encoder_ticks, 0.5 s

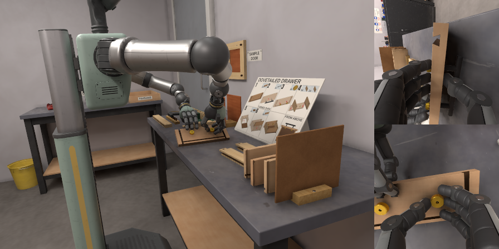R joints 83 59 -96 119 -50 3 162, 475 -122 859, 11 55 -83, 97 -24 -3, 18, tips 0 -17 145, 23 11 145, 0 19 147, -23 11 144. L joints 67 43 -93 113 -31 14 53, 397 -64 856, -18 -85 -50, 10 49 -87, 12, tips 0 16 145, 23 -14 146, 0 -14 146, -23 -13 146. Torso joints 678. Base. Camera -29 -1110 1141, 35 91 -22, 92 -38 -7
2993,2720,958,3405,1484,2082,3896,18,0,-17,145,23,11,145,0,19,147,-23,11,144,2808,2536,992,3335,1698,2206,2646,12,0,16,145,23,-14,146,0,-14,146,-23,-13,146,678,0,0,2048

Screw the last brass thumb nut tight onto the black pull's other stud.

2994,2720,958,3406,1484,2080,3896,27,0,-21,144,23,16,145,0,23,146,-23,16,144,2808,2537,992,3336,1698,2208,2645,0,0,-3,137,23,-4,142,0,-4,141,-23,-2,141,678,0,0,2048
